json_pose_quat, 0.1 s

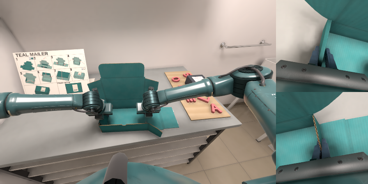R 480 -115 873, 41 -3 -91, -8 -100 0, 2. L 496 111 880, 40 -3 -92, -8 -100 0, 19. Base. Head -9 41. Camera 112 -13 1359, 74 -11 -66, -15 -99 0
{"right": {"position": [0.480, -0.115, 0.873], "rotation": [0.008, 0.976, -0.038, 0.213], "gripper": 0.002}, "left": {"position": [0.496, 0.111, 0.880], "rotation": [0.009, 0.978, -0.039, 0.204], "gripper": 0.019}, "base": [0.000, 0.000, 0.000], "head": [-0.151, 0.720]}

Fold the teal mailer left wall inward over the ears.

{"right": {"rotation": [0.009, 0.976, -0.038, 0.215], "gripper": 0.000}, "left": {"position": [0.495, 0.114, 0.877], "rotation": [0.005, 0.978, -0.040, 0.204], "gripper": 0.010}}
